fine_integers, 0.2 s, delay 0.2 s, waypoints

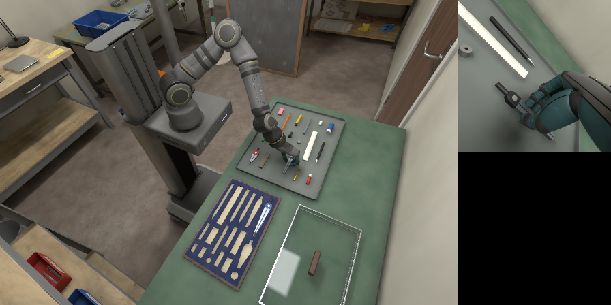R 501 58 17, 0 0 -100, 100 2 0, 10, tips 13 27 104, 18 50 106, 4 49 106. Base. Camera 628 -493 799, -37 49 -79, 87 49 -11
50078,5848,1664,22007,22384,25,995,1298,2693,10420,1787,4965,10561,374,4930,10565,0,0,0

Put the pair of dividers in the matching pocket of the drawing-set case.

50078,5848,2264,22062,22434,-9,0,1315,3445,10240,1756,4517,10413,369,4628,10464,38,-40,-5
